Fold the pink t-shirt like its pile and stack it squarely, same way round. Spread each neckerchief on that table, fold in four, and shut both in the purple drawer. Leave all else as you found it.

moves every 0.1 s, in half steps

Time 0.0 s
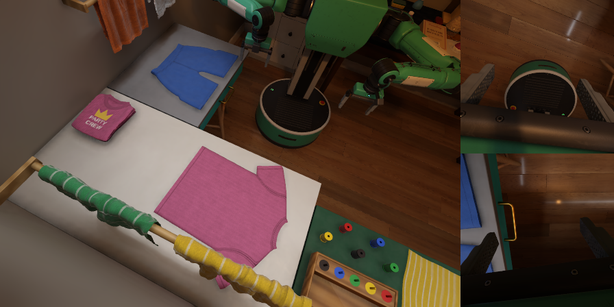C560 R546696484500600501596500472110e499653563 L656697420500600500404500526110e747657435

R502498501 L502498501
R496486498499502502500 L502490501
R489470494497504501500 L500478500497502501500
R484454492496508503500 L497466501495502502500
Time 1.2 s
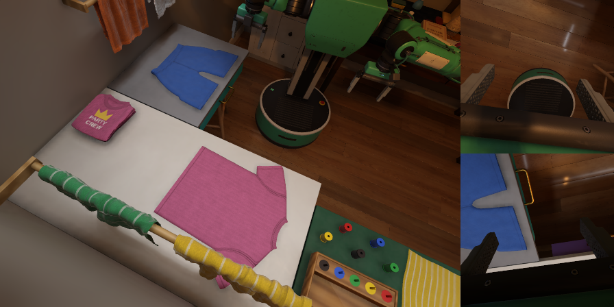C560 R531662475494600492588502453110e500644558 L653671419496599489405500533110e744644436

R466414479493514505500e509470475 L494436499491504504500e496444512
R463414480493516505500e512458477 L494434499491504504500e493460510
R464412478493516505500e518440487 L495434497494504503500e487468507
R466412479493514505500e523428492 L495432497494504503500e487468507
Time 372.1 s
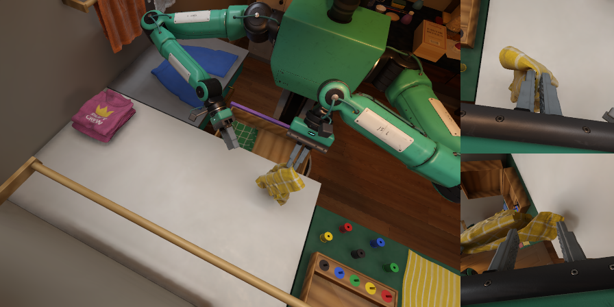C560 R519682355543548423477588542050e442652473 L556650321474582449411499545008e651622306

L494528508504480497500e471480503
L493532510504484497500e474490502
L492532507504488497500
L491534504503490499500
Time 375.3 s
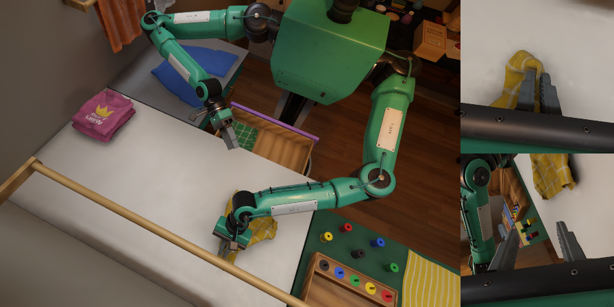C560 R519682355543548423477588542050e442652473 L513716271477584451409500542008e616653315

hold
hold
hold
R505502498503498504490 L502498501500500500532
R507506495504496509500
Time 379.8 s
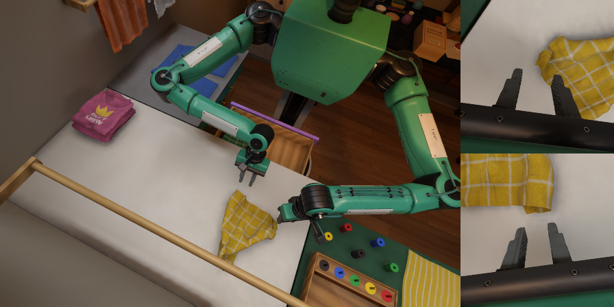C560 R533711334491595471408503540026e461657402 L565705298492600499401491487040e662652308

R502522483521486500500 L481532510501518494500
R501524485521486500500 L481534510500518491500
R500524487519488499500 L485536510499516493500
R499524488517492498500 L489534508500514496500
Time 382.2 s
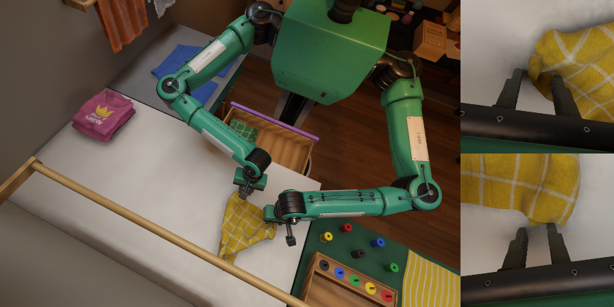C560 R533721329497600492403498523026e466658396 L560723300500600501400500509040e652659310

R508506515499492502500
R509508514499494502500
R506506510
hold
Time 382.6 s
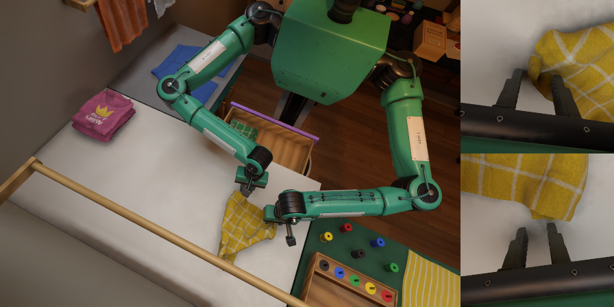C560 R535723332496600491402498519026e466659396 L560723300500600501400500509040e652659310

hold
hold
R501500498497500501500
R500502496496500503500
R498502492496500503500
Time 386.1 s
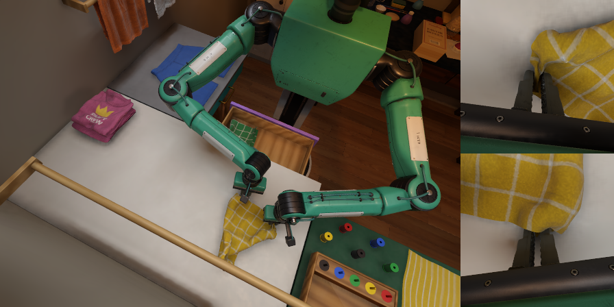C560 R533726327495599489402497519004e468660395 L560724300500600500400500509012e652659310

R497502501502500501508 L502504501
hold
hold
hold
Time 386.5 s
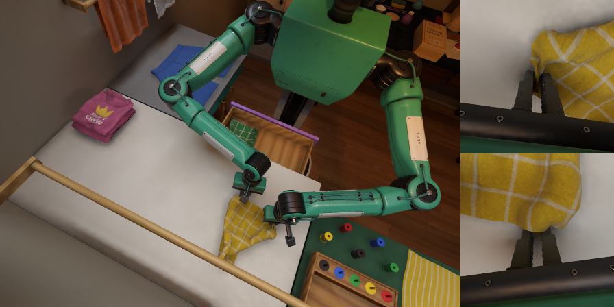C560 R533726327495599489402497519012e468660395 L560724300500600500400500509012e652660310

R502502501500500500494 L502504501501500498494
R502502501500500500494 L502504501501500498494
hold
R499504502499500502495 L501502503
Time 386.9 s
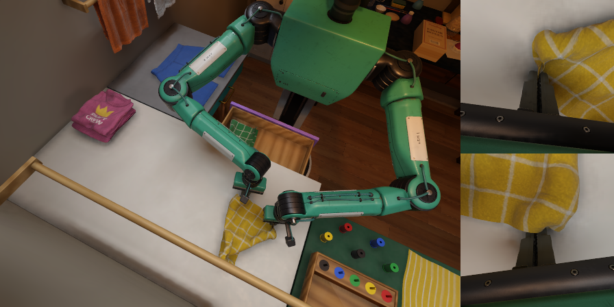C560 R533726327495599489402497519003e468660395 L560724300500600501400500509003e651659310

hold
R499502502500500500500
L502504501
hold
hold
hold
R499504502
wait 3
R499502502
hold
R499504502
L501502503
hold
R499502502 L502504501
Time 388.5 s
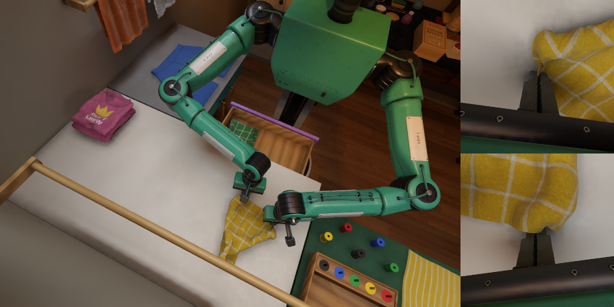C560 R533726327495599489402497519002e468660395 L560724300500600501400500509003e651660310

hold
hold
hold
R499504502
hold
hold
hold
R499502502
hold
hold
R499504502
L501502503
hold
R499502502 L502504501
hold
hold
R499504502
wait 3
R499502502
hold
R499504502
hold
hold
R499502502
hold
hold
R499504502
L501502503
hold
R499502502 L502504501
hold
hold
R496500507498502499500 L504500502498500499500
R492496514 L504496502
R491492518499504497500 L503492504
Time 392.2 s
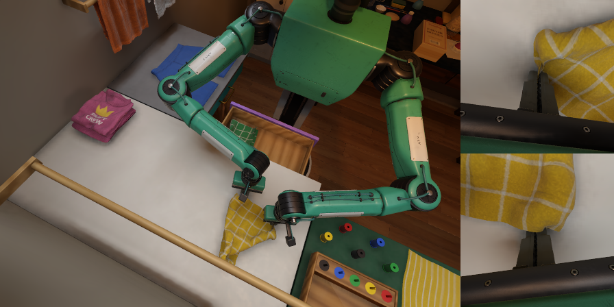C560 R532726328495599489402498520002e466660396 L560724300501600500400501509003e652659310

R491488518499504497500 L504486505499500502500
R489484517496504498500 L505482503497500501500
R488482514496504498500 L504480502497500501500
R487480511496506498500 L504478502497500501500
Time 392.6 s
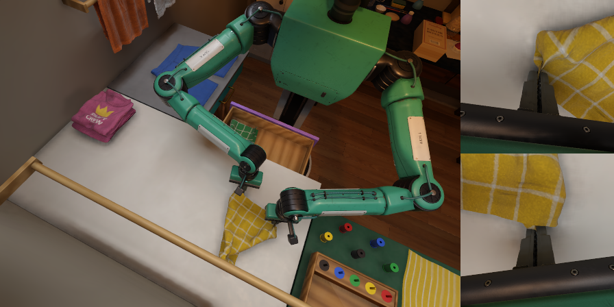C560 R530723331497599487403500522002e463659400 L561721300500600499400500509003e653658309

R487478511497506496500 L504476500496500503500
R485474510496506498500 L504472500496500503500
R485472510496506498500 L504470500496500503500
R485468508496508498500 L504466500495500502500
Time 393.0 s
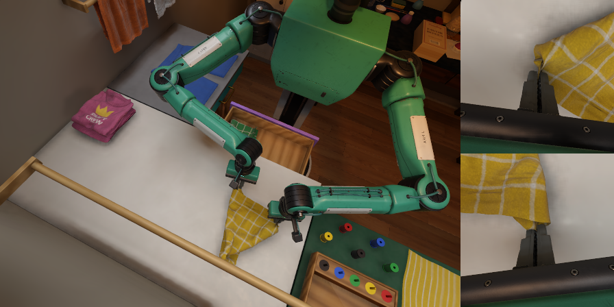C560 R526717333498599484404502527002e459657404 L562715300498600496400498509003e655656309

R484466505495508497500 L504464497495500502500
R482460500494508499500 L503458495494500503500
R479452493494508499500 L504452493493500505500
R478442486492510498500 L503446490493502505500e510470494
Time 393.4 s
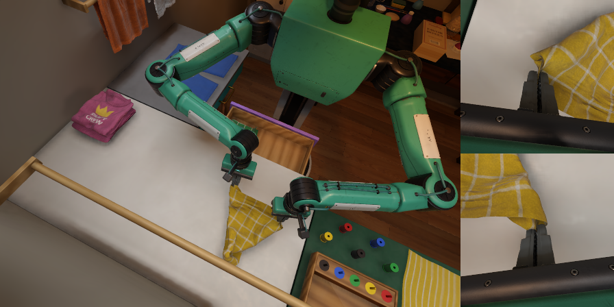C560 R522709332498598480406505533002e456654407 L563706299496599491400496509003e658652308

R475438482491510500500 L501442489492502507500
R471434478488510501500 L500436484490502506500
R470432475488510501500 L500434484490502506500
R469428472488510501500e493464501 L498432483489502508500
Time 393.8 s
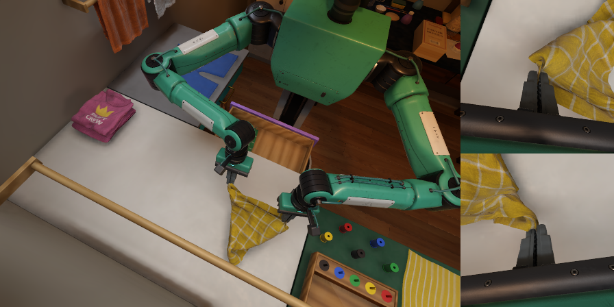C560 R517697328497596474408508539002e454648409 L562695296491599485401493511003e660645307

R472430472491510500500 L499434481489502508500
R475432471491510500500 L497436480489504508500
R478434470490508502500 L496438482490504506500
R479438471490508502500 L496440482490502506500e499468497
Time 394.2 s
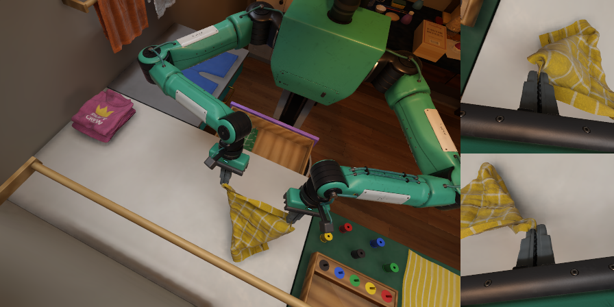C560 R511682321495594467411511545002e453641408 L562681292485596478402488514003e661639306

R480442474491506500500 L496444482493500505500
R482446474493506501500 L494446481493500505500
R483446473493506501500 L493448478493502505500
R483450473493506501500 L494450477493502505500
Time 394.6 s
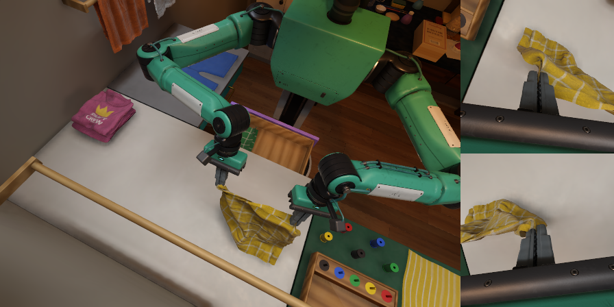C560 R506668314493592461413514548002e454636407 L560667287480594472402485516003e661634306

R485450474495506502500 L494452477491500504500
R482452474494506503500 L493452476491500504500
R481454476494506503500 L494454474494502503500
R482456474495506502500 L494456474494502503500
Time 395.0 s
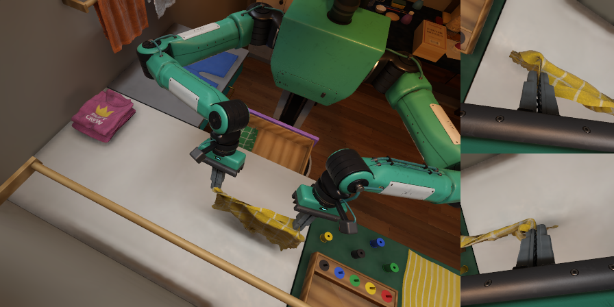C560 R503659308491590458415515550002e455632404 L558658282477592467403482517003e660630306

R482458474495506502500 L494460474494500503500
R481460476495506502500e508476489 L494462472492500502500e491480500
R482462479495504502500 L494464472493500501500e487478500
R484464480495504502500 L495466475495500502500e487486500
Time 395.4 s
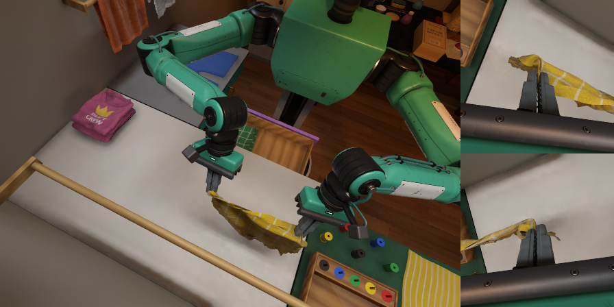C560 R500650302490589455416517551002e457627402 L555648276474589463404480520003e658625306

R484466480496506503500 L496470478495500502500e488486501
R484470480 L497470476495498502500e488488501
R484474483496504503500 L498472478495498502500e487492500
R489482492 L500484487e491494500
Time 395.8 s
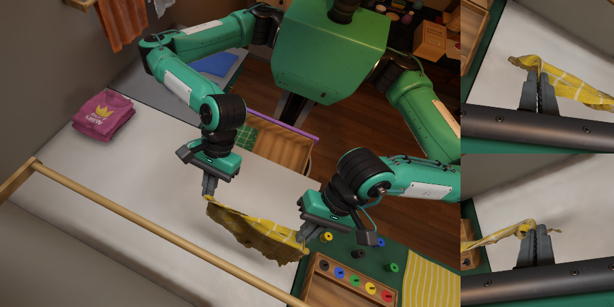C560 R498643297489587453417517552002e459624399 L553642271471587461405478521004e656623306

hold
hold
hold
hold
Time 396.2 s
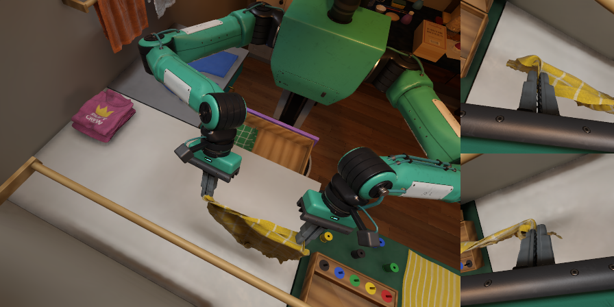C560 R497643296488587452417518552002e459624399 L553641271471587460405478521003e656622306

hold
hold
hold
hold
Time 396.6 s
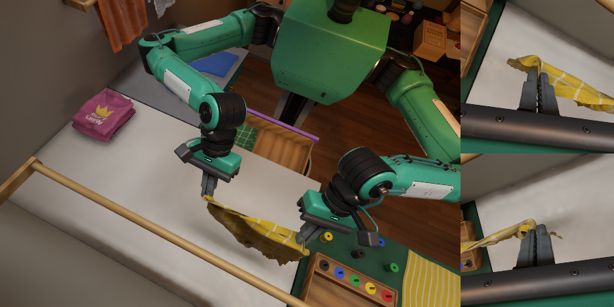C560 R497643296488587452417518552002e459624399 L553641271471587460405478521003e656622306

hold
hold
hold
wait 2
R495510504504504502500 L504512500500500496500
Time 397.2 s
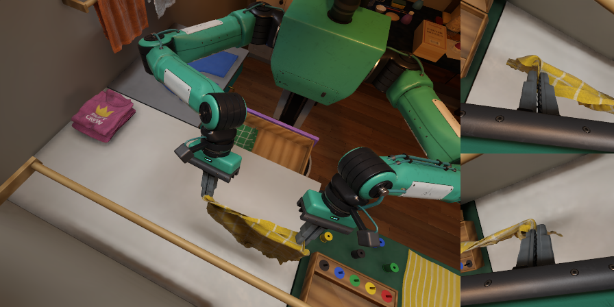C560 R497643296488587452417518552002e459624399 L553641270471587460405478521003e656622306

R497520505505504503500 L504522502500500491500
R498526504506504506500 L503528504500498491500
R500528504506502506500 L502528505502498492500
R501528507505502503500 L501528507502498492500
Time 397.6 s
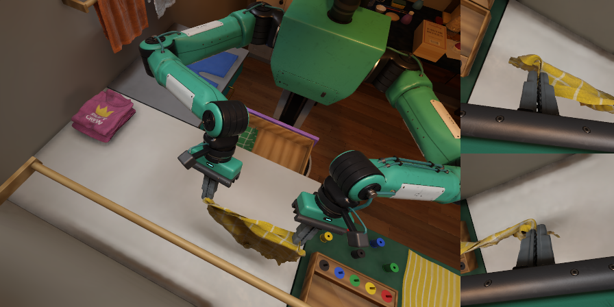C560 R498648297486589456417513554002e460625398 L552646271475589461404482521003e654624306

R502528510505502503500 L502528508501500494500
R502530510506502501500 L503530511501500494500
R505530512 L505532512503500495500
R507532517504500500500 L508532518
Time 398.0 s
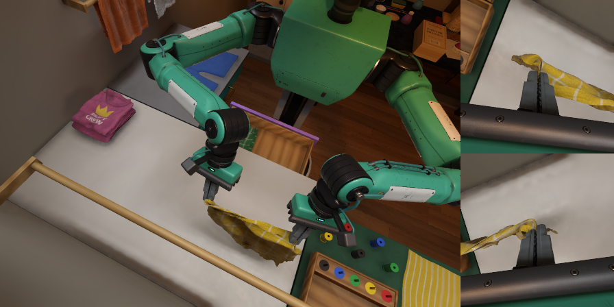C560 R498654298485590459417511555002e460627398 L552653273478590462403485520003e653626306

R509532525504500500500 L514532525504500497500
R515530535504502497500 L518530534505500496500
R519530542504500497500 L521532541505500496500
R520532547505500498500 L523532546505500498500e520514501
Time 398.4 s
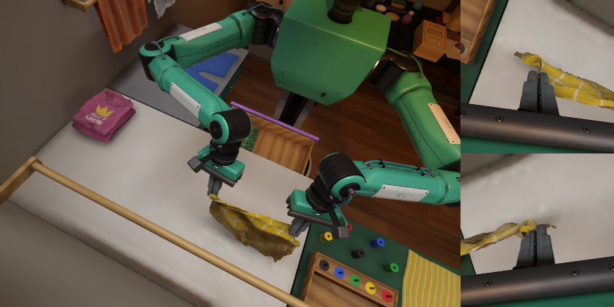C560 R501661305486591461417511555002e457631401 L556660279480591465403487520003e657630306

R521534550505500498500 L524534549505500498500e522512501
R524536549505500498500 L525534547504500497500
R522536548506500497500 L525536547504500497500
R522538548506500497500 L525538547506500497500
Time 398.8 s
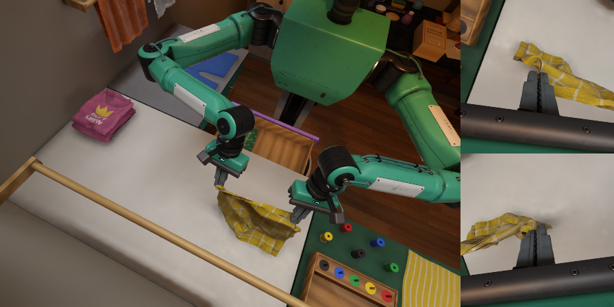C560 R506668315488593465417510555002e455635404 L560667290481593468403487520003e662633306

R522542548505502498500 L523540546506500497500
R519544549505502498500 L523542546506500497500
R520542547505500498500e491516518 L525544547505500496500
R522544548505500498500 L525544547505500496500
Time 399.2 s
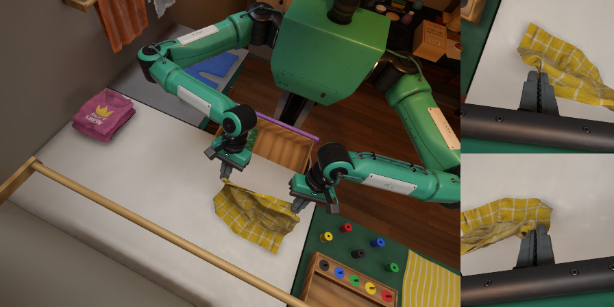C560 R511678325489594468417509555002e453639408 L565677299483594472403488519003e665638307

R521546550506500497500 L524544549506500497500
R521548550506500497500 L524546549506500497500
R522546548505500498500 L525548547506500497500
R521546545505500498500 L524546544506500497500
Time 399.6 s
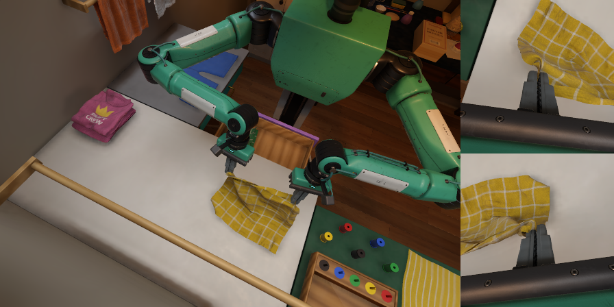C560 R515688335491596472417509555002e451644412 L569687310484596476402489519003e669643308

R519548544506500497500 L524546544506500497500
R519548544508502498500 L522548544505500496500
R519548544508500498500 L521548541505500496500e509520505
R519550542506500497500 L521550541506500497500
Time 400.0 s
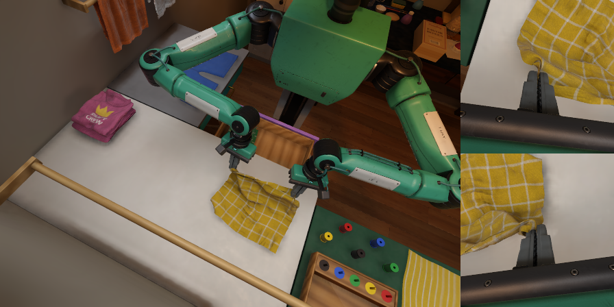C560 R519697343493597476417508556002e451650414 L573696317486597479402490519003e671648309

R517550541506500497500 L521550541506502497500
R518546539505502498500 L520548540506500497500
R518544539505502498500 L519544537506500497500
R516544538505500498500 L520542538506500497500
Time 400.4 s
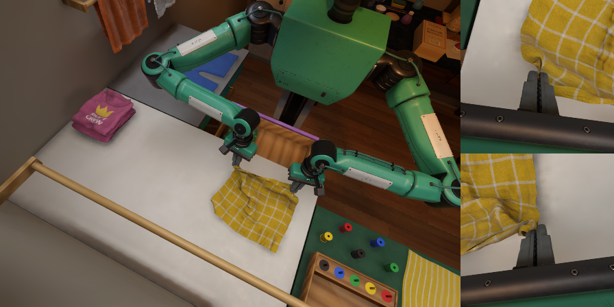C560 R523708352495598481417507556002e451656417 L577707327488598485402491519003e673654311

R516542538506500497500e499516511 L520540535506500497500
R516540538506500497500 L520540535505500496500
R513536534505500498500 L518538534505502496500
R514534533505500498500 L516534534505502496500e504516505
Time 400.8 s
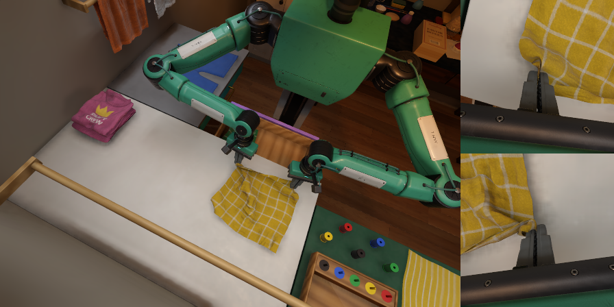C560 R526716358497599484417507556002e451660420 L581715333490599488402492518003e674660312

R514528530505500498500 L516528529504500497500e504510505
R511520526504500500500 L514520525504500497500
R508514523504502500500 L511514522504500497500
R506508519503502499500 L509508516
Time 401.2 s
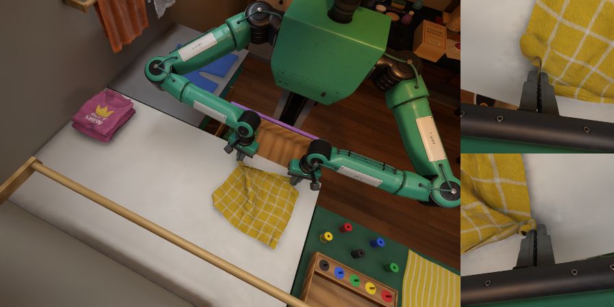C560 R529722365499599488417506556002e452663421 L583721339492599492402493519003e675662313

R505506516503500499500 L510506515501500498500
R506504514 L509504514501500498500
R505502512 L506502510
L504500505501500498500
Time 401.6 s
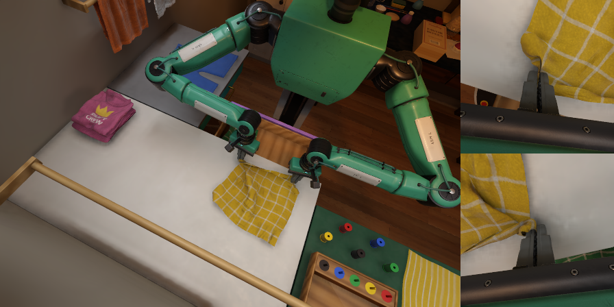C560 R531723367499599489417506556002e452664421 L585722342492599492402493518003e675663314

L503500504
hold
hold
R501498503502500501534
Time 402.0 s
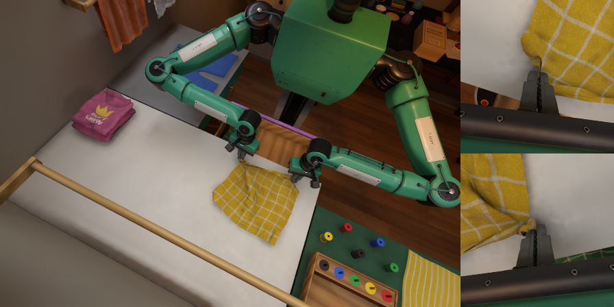C560 R531723367499599489417506556002e452664421 L585722342492599493402494518003e675663314

R502498501
R503498499
R504498500
hold
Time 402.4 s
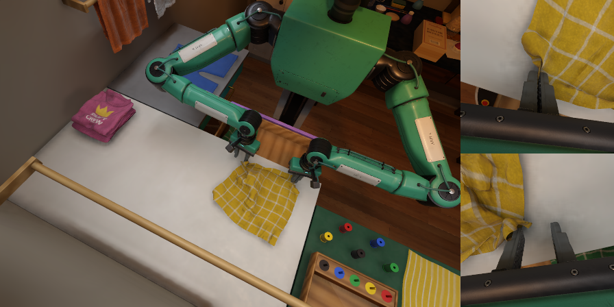C560 R531723367499599490417505556036e452664421 L585722342493599493402494518003e675663314

R504494502
R500484504
R499472506
R496462507
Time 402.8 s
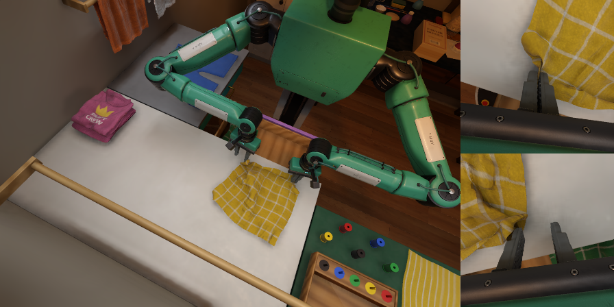C560 R531719368499599490417505556036e452662421 L585722342493599493402494518003e675663314

R495456504 L502498501
R492458489500494500500
R485464469501484503500
R474470447501476503500
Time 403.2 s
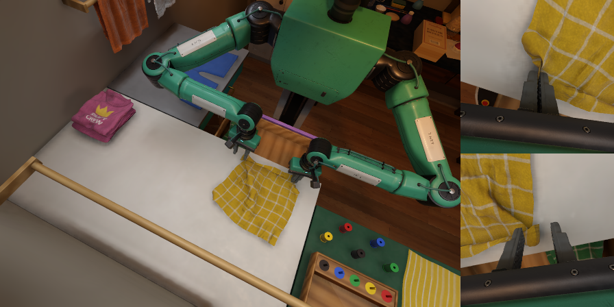C560 R529711365499599490414504551036e451658419 L585722342493599493402494518003e675663314

R470472434501470503500
R468480428502470505500e506474472
R469490431502474505500e505476473
R470498437501478503500
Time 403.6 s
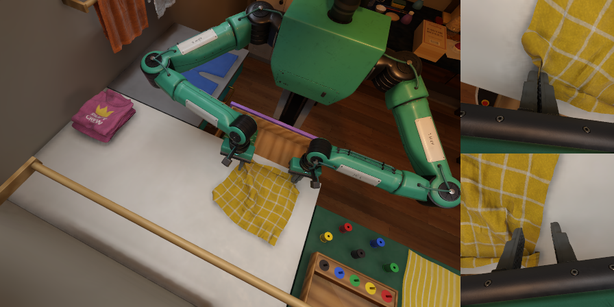C560 R521707348498600491405501530036e452652414 L585722342493599493402494518003e675663314

R471502439501482503500
R471506439502484505500
R474508443503486504500
R477512449501488503500
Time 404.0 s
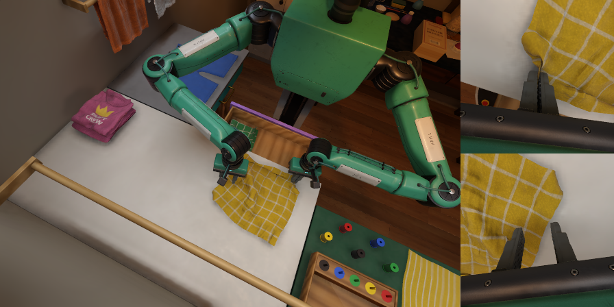C560 R515709336497600493402499519036e454651409 L585722342493599493402494518003e675663314

R479512455501490503500
R486506475501494503500
hold
hold
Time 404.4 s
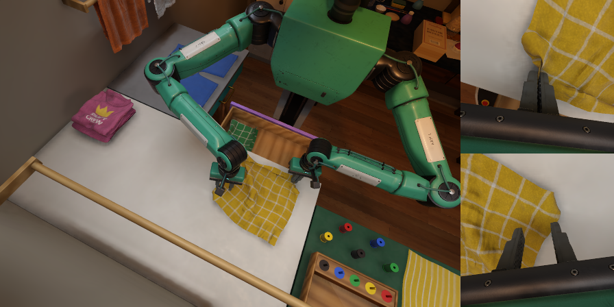C560 R512711330496600494401497514036e456651406 L585722342493599493402494518003e675663314

R501498503498500499500
R502500501
hold
R502500501
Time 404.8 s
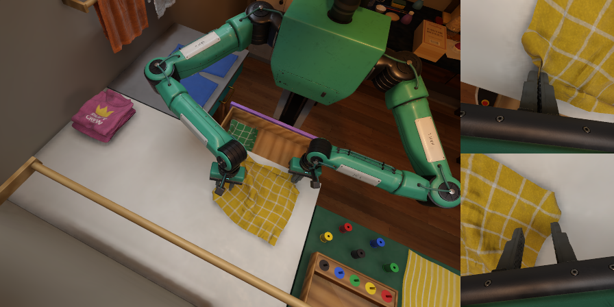C560 R512711330496600493401498514036e456651406 L585722342493599493402494518003e675663314

R505512498501508498500
R512524495502518496500
R514532494504522497500
R512534495504522497500
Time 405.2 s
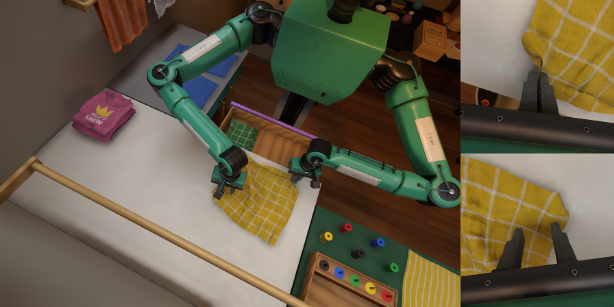C560 R514717328498600496404499527036e458654404 L585722342493599493402494518003e675663314

R509534496504522497500
R505530498504522497500
R504526500505518496500
R504520502504512497500
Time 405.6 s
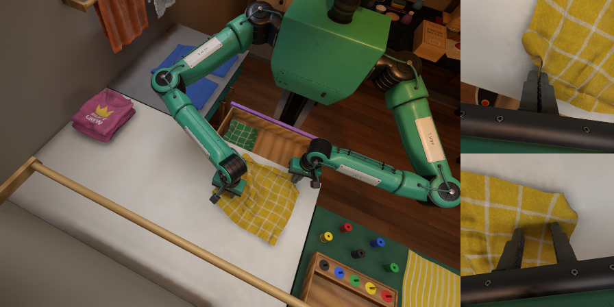C560 R515723328499600499408500539036e461659403 L585722342493599493402494518003e675663314

R502510501503506499500
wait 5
R499498502
hold
R499496502
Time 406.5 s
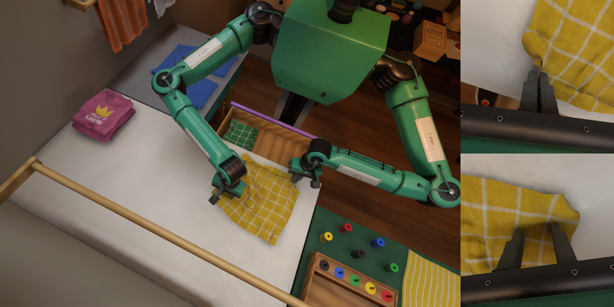C560 R515725328500600500409500542036e461659402 L585722342493599493402494518003e675663314

hold
hold
R501500503500500500494
hold
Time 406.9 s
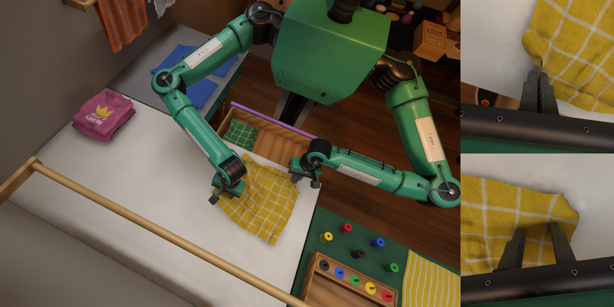C560 R515725328500600500409500542030e461659402 L585722342493599493402494518003e675663314

R502502501
R500504500
R499504502
R501502503
